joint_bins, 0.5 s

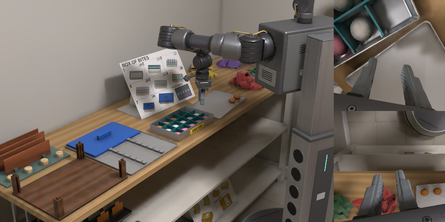R joints 139 42 -122 137 -67 26 142, 381 -280 317, 1 0 -100, -62 78 0, 20. L joints 92 37 -112 116 -70 -8 58, 448 256 75, 0 0 -100, 94 -33 0, 37. Torso joints 760. Camera -1438 1388 991, 82 -41 -41, -45 -89 -1

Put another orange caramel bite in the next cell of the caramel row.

127 128 128 129 128 126 128 46 123 67 137 91 125 138 156 86 130
